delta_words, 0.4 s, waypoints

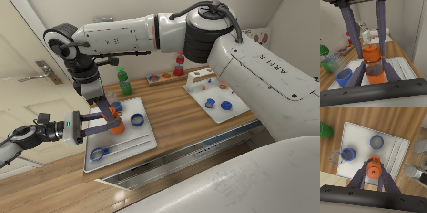R -208 344 269, 0 100 0, 46 0 -89, 52. L -205 391 271, 85 27 46, 48 0 -88, 56. Base. Head -20 49. Camera 1341, 0 75 66, 100 0 0

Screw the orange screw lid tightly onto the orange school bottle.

R right 0 tipaway 0 open 10 L right 0 tipaway 0 close 10 B500500500
